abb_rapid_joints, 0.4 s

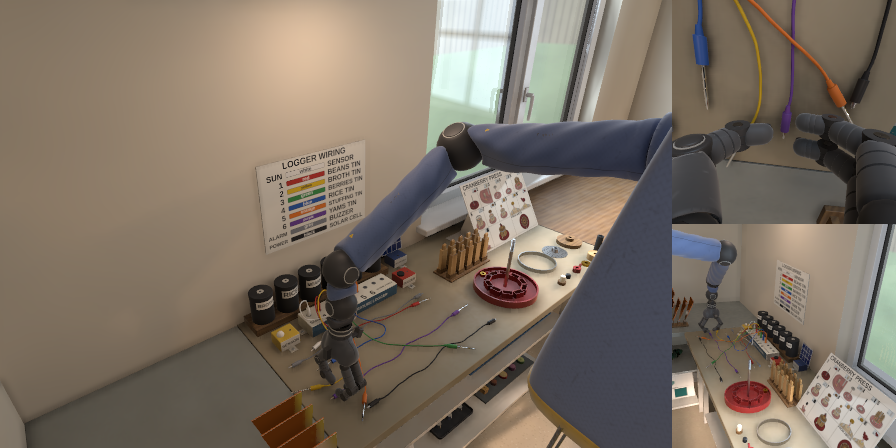R joints 82 -6 -123 86 -53 -5 -9, 603 251 31, -2 9 -100, -98 -20 0, 22, tips 0 -23 158, 15 22 160, -15 22 160. Torso joints 907. Base. Camera -91 650 937, 76 -45 -46, -52 -85 -3
MoveAbsJ [82.4,-6.4,-122.6,86.1,-52.8,-4.7,-8.8], vmax, fine, tool0;
g_MoveTo 22.5;
Set_thumb [0.0,-23.4,158.4];
Set_index [15.2,21.6,160.4];
Set_middle [-15.2,21.7,159.8];
Set_torso [906.5];
Set_base [0.0,0.0,0.0];

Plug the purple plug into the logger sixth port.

MoveAbsJ [80.7,-6.2,-124.2,84.8,-51.4,-5.7,-11.6], vmax, fine, tool0;
g_MoveTo 21.0;
Set_thumb [0.0,-21.4,158.4];
Set_index [15.2,19.1,160.0];
Set_middle [-15.2,19.6,159.8];
